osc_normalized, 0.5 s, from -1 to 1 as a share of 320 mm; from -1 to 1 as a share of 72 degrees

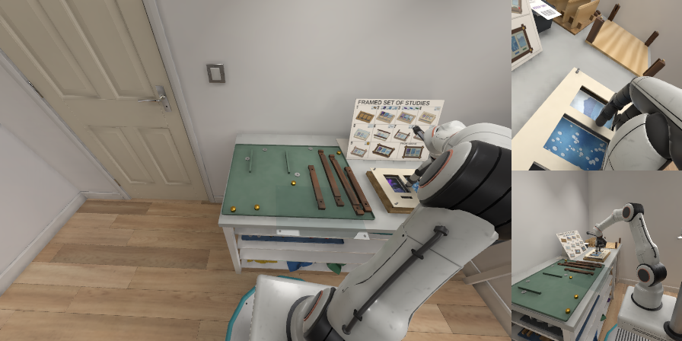R 583 -457 63, 9 1 -100, 11 -99 0, 53, tips 21 17 177, 21 118 178, 9 64 88, -14 60 80, -31 59 73. Base. Camera 22 166 609, 70 10 -71, 15 -99 0

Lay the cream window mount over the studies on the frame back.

[-0.004, -0.001, -0.006, 0.001, -0.013, 0.000, 0.45, 0.000, 0.000, 0.000, 0.000, 0.000, 0.000, 0.000, 0.000, 0.000, 0.000, 0.000, 0.000, 0.000, 0.000, 0.000, 0.000, 0.000, 0.000]
